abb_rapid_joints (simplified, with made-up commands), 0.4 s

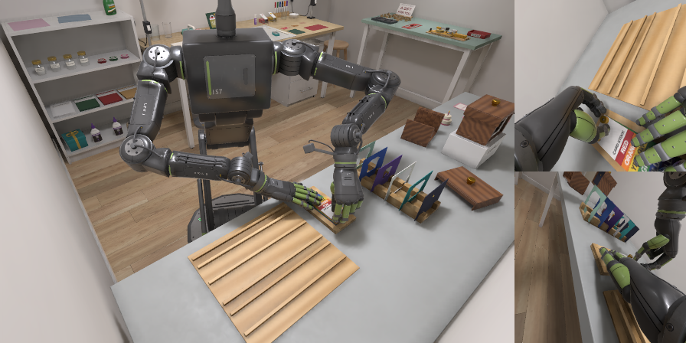R joints 59 16 -85 92 69 -36 -12, 406 136 -21, 4 23 -97, 13 96 24, 30, tips 56 104 75, 27 144 97, 4 153 102, -18 145 97, -39 121 88. L joints 73 60 -85 109 51 -57 50, 513 249 43, -1 0 -100, -99 15 1, 21, tips 15 -28 125, 23 -65 125, 6 -64 125, -10 -40 66, -22 -39 59. Torso joints 377. Base. Camera 1058 -84 683, -76 14 -63, 18 98 1
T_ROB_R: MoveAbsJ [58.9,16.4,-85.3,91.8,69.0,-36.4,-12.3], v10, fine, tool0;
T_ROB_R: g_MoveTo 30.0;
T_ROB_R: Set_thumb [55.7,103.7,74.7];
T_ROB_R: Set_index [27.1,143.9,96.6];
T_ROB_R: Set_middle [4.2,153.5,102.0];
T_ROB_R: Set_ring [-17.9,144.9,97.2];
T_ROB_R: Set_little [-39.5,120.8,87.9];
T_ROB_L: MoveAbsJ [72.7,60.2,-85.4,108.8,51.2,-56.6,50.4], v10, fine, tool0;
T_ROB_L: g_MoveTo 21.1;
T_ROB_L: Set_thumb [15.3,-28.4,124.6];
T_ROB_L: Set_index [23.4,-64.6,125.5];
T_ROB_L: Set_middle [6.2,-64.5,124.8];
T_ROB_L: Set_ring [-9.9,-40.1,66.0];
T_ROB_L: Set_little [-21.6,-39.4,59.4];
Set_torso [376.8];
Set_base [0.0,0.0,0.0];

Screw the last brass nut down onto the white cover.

T_ROB_R: MoveAbsJ [59.3,15.8,-85.8,91.0,68.9,-37.9,-11.6], v20, fine, tool0;
T_ROB_R: g_MoveTo 14.8;
T_ROB_R: Set_thumb [55.8,104.1,75.0];
T_ROB_R: Set_index [27.2,143.7,96.7];
T_ROB_R: Set_middle [4.2,145.5,111.0];
T_ROB_R: Set_ring [-17.9,143.7,98.1];
T_ROB_R: Set_little [-40.0,122.9,85.0];
T_ROB_L: MoveAbsJ [72.2,59.6,-85.2,108.6,49.6,-58.0,53.1], v10, fine, tool0;
T_ROB_L: Set_thumb [15.1,-28.6,124.6];
T_ROB_L: Set_index [23.6,-63.7,125.6];
T_ROB_L: Set_middle [6.3,-64.5,124.8];
T_ROB_L: Set_ring [-10.0,-40.1,65.7];
T_ROB_L: Set_little [-21.4,-39.4,59.4];
